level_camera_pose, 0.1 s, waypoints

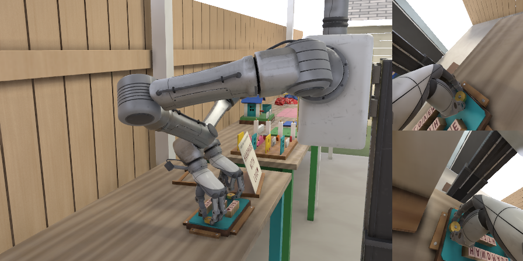R 119 502 1257, 0 100 1, 82 1 -57, 19, tips 15 31 134, 27 66 135, 7 66 135, -11 47 60. L 37 502 1067, 0 100 0, -72 0 70, 19, tips 15 -30 134, 25 -67 135, 6 -64 134, -11 -47 60. Base. Camera 543, 0 21 98, 100 1 0
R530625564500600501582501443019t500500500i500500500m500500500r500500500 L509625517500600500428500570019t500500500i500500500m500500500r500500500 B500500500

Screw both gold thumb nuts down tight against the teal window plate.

R531625564500600500582500442004t502523493i497490497m499490496r500499500 L509625516500600500428500570005t500479493i499510496m500508496r500501500
